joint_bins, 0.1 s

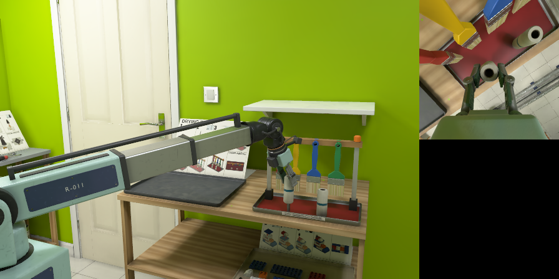R joints 34 97 190 190 0 -72 0, 818 -526 927, 35 -24 -91, -57 -82 -1, 34. Torso joints 545. Base. Camera -462 -796 1337, 89 41 -19, 41 -91 -2

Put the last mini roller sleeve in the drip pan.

128 126 128 128 128 130 128 58 128 128 128 128
